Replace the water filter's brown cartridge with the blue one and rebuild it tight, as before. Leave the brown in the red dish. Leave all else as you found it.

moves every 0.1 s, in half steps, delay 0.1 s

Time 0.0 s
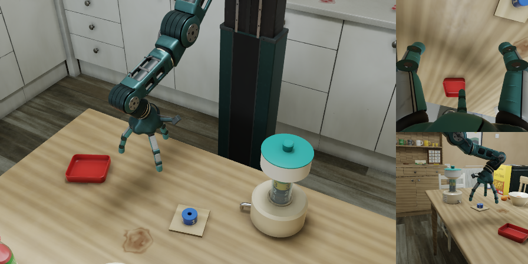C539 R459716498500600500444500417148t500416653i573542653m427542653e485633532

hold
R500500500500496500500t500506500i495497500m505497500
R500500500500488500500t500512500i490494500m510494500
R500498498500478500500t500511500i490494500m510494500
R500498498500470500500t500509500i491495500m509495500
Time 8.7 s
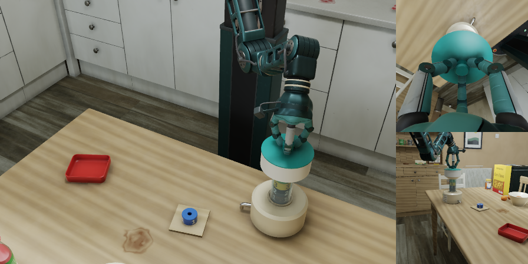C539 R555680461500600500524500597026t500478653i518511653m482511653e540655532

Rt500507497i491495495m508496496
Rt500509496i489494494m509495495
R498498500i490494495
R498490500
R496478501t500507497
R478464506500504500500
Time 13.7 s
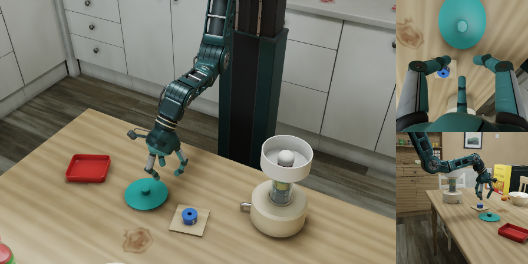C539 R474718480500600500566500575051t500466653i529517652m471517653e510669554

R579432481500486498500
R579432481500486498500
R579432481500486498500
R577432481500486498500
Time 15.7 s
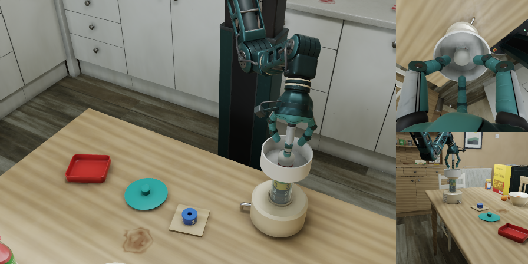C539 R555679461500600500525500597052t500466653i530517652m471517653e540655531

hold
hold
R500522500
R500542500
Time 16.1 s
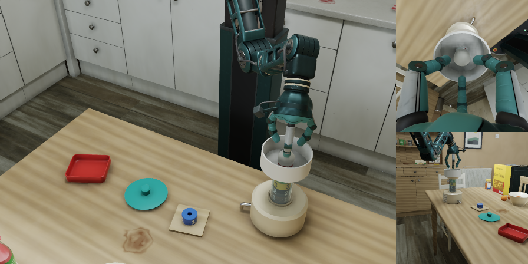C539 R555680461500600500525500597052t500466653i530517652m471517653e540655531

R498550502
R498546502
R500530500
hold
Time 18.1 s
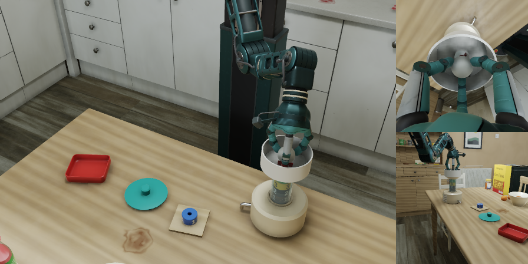C539 R555687461500600500525500597038t500473652i524514652m476514652e539658534

R500488498
hold
R500498500
hold
hold
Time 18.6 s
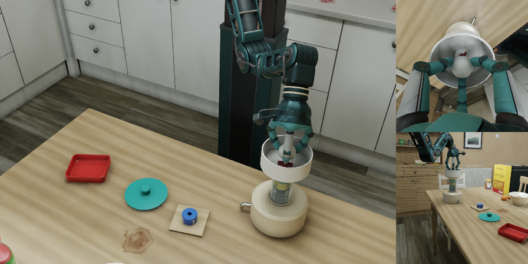C539 R555685461500600500525500597038t500473652i524514652m476514652e539657533

R500480500t500512495i487492494m515491493
R496462501t500510496i489494495m513492494
R482456511500504500500t500509497i490494496m511493496
R462464525502506500500t500508497i491495496m510493496
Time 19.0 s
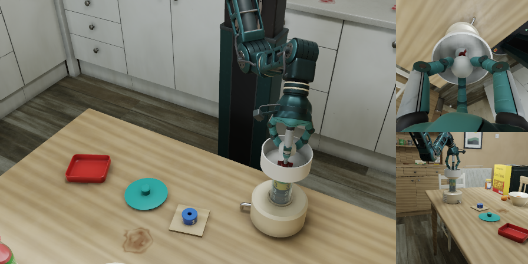C539 R555680461500600500525500597039t500473652i524514652m476514652e539656532

R437476542502508500500m510494496
R418494555500508500500m511493495
R415526557500510500500t500509497i490494496m512493495
R422554552502510500500t500510497i489494496m513492495
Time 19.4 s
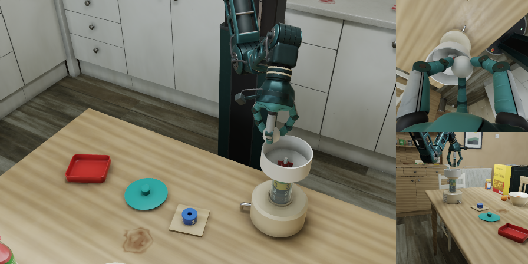C539 R542675469500600500530500595039t500473652i524514652m476514652e534659536

R441580539502510500500m512492495
R458598526500510502500t500509497m512493495
R469608520500508502500t500506498i493496498m508495497
R474608517500508500500t500507498m509494497
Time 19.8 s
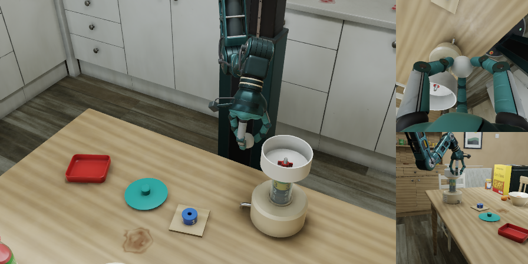C539 R529691478500600500537500593039t500473652i524514652m476514652e526668550

R476608516500508500500t500508497i491495496m510494496
R475610515500508500500i490494496m511493496
R476610518500508500500t500509497i489494496
R476608518498510502500m512493495
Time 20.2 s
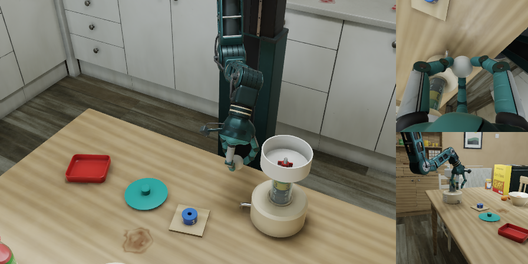C539 R523715481500600501543499590039t500473652i524514652m475514652e524672561

R477604514498508502500
R481596513498508500500
R486574509
R493552507500504500500
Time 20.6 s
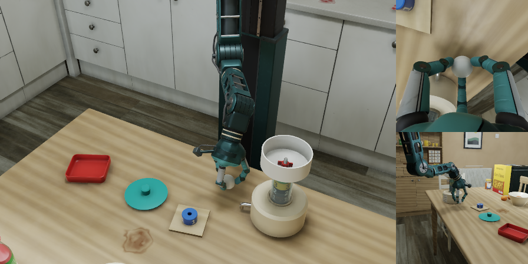C539 R518738485500600500549500587039t500473652i524514652m476514652e522673565

R498532502
R500520500
R500510500t500506498i493497498m508495497
Rm508495497
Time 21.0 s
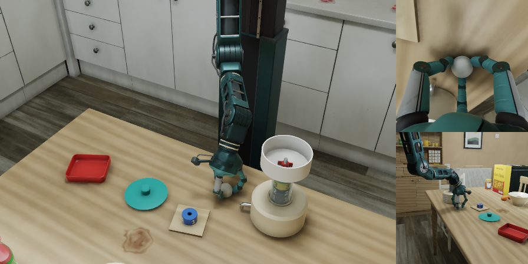C539 R517747486500600500550499587039t500473652i524514652m476514652e522672564

Ri492496497m508494497
Ri492496497m508495497
Rt500505499i494497498m506496498
R500500500t500502499i498499499m502499499
R500498500t500499500i501500500m499500500
Rt500499500i501501500
R500494498t500498500i502501500m499501500
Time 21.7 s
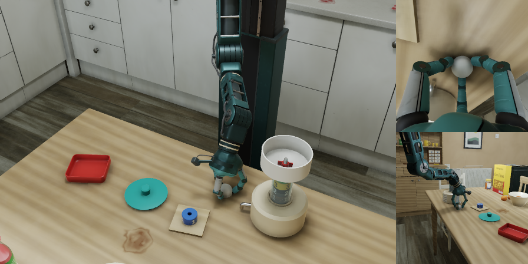C539 R517747486500600500550500587041t500472653i525515652m474515653e522672565

R500474498t500498500i502501500m498501500
R502450498t500494500i505503500m495503500
R508432500500494500500t500489500i509505500m491505500
R517420497500490500500t500485500i513507500m487507500
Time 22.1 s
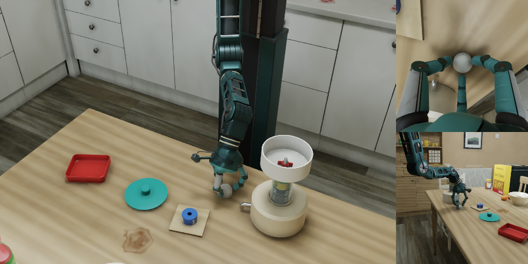C539 R518741485500600500550500587048t500468653i528516652m472516653e522673566

R524412493500488500500t500484500i515509500m485508500
R528406491500488500500t500483500i516509500m484509500
R531404490502486500500t500483500i516509500m484509500
R533404490502486500500t500483500i516509500m484509500
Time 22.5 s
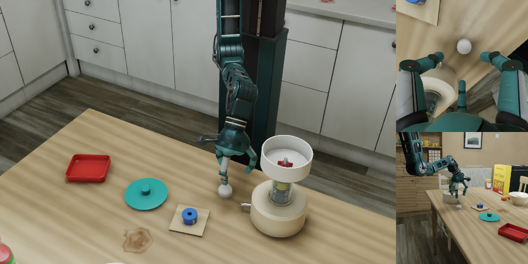C539 R522722484500600499543501590086t500448653i545526653m456526653e523673566

R533404490500486500500t500483500i516509500m484509500
R532404492500486500500t500488499m489506499
R531404490502488500500t500493499
R533404490502488498500
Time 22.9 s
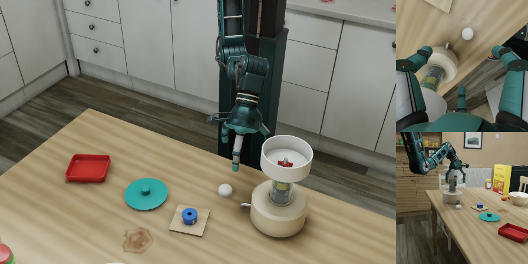C539 R529701482500600499533501594129t500427653i563537653m437536653e525671559

R537406489500486498500t500499500
R541410488500486500500
R548426485502488500500
R556448485502488500500
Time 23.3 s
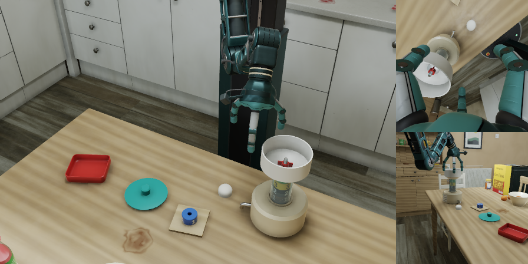C539 R537681480500600499523501597134t500425652i565538653m435537652e530666547

R565482482500488500500
R567508481500488500500
R554522484500492498500
R536524491500494498500
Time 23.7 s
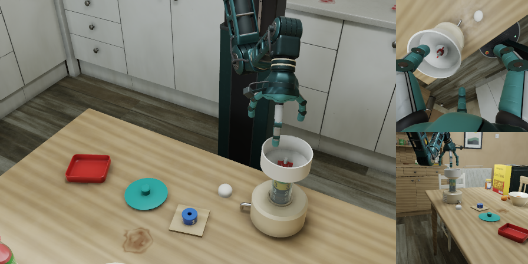C539 R551675476499600500514500599134t500425652i565538653m435537652e537662540

R517514495
R504504499
hold
hold
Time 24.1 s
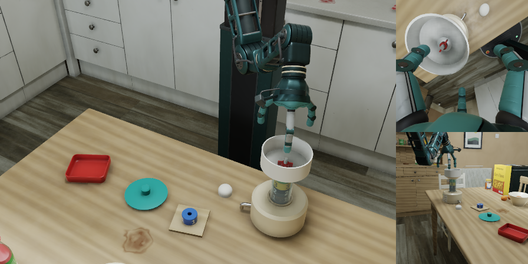C539 R556679475500600500512500599134t500425652i565538653m435537652e538661540

hold
R500518500
R500538500
R500554500
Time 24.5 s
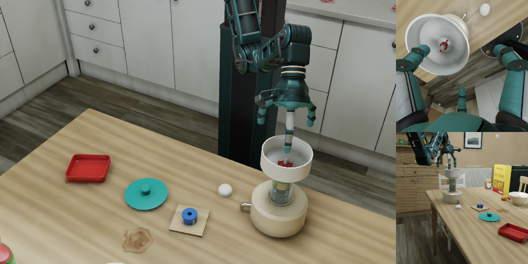C539 R556680475500600500512500599134t500425652i565538653m435538652e538662541

R500558500
R500552502
R502538500
R516522503
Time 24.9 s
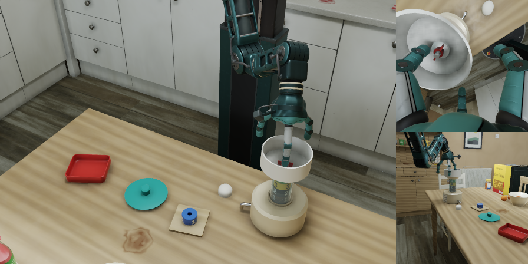C539 R556692475500600500512500599134t500425652i565538653m435538652e536665546

R531508506
R533500517
R526498525
R513498519
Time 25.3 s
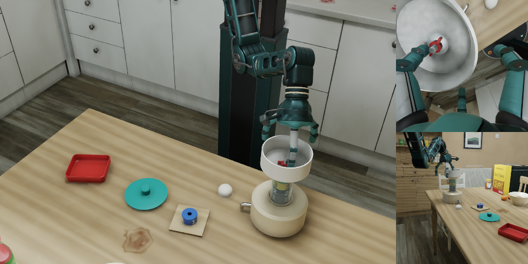C539 R561694476500600500512500599134t500424652i565538653m435537652e537665548

R504500509
Rt500503501
hold
R499500504t500504501
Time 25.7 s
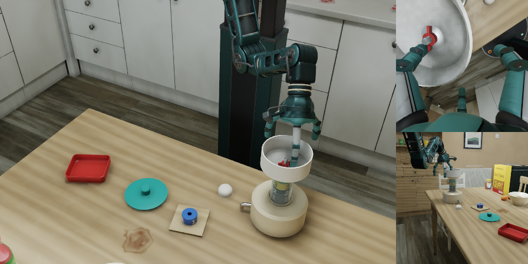C539 R562694479500600500512500599135t500422652i565538653m435538652e538666549

R494500521t500505501
R486498538
R471498535t500505501
R459498520t500505501
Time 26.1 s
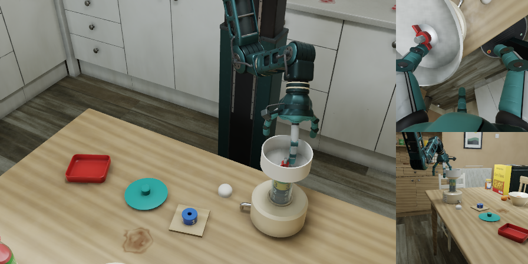C539 R561694482500600500512500599135t500423652i565538653m435538652e536667552

R456500495t500504501
R461500472
R480500457t500499500
R503500452t500497499
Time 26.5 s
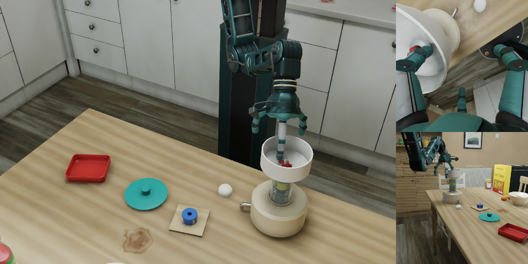C539 R553694483500600500511500599130t500430654i565538653m435538652e533668553

R526500462t500495499
R541498478t500493498
R549498501t500493499
R544498523t500496499
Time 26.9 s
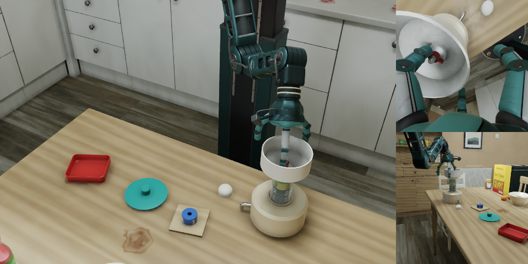C539 R556694475500600501513499599132t500427653i565538653m435538652e536665547

R527498540
R507498548
R482500541500498500500t500504501
R464500528t500506502
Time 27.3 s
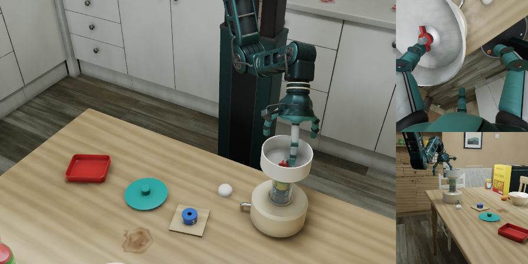C539 R561694482500600500512500599138t500419651i565538653m435538652e537667551

R450500506t500507502
R452500484t500504501
R471500464t500502500
R493500452
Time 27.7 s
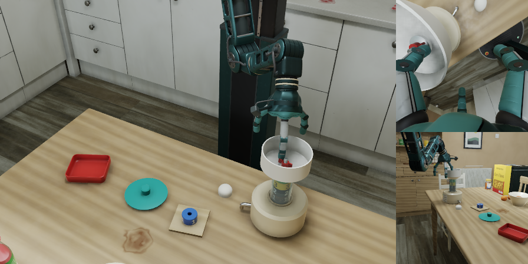C539 R554694484500600500511500599132t500427653i565538653m435538652e533669554

R519500457t500497499
R536500471t500495499
R546500493t500494499
R546498515
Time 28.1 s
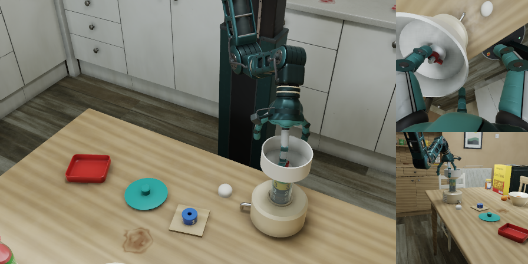C539 R555694475500600500512500599132t500427653i565538653m435538652e535666547

R534498535t500497500
R513498547
R489500545t500503501
R469500535t500506501
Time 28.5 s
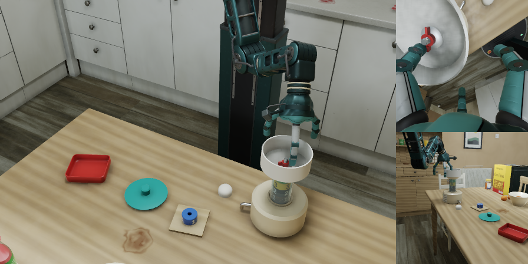C539 R561693481500600500512500599138t500419651i565538653m435538652e537667551

R455500513t500507502
R449502492t500506501
R464500468t500504501
R482500456
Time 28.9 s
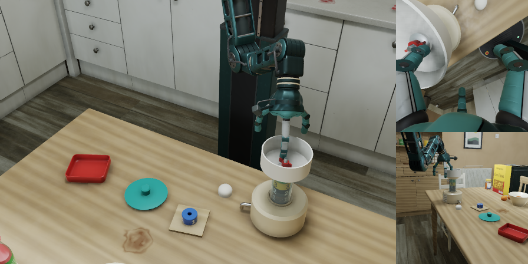C539 R555693484500600500510500599133t500426653i565538653m435538652e533669554

R509498455t500498500
R530500463t500495499
R544500484t500493499
R549498508
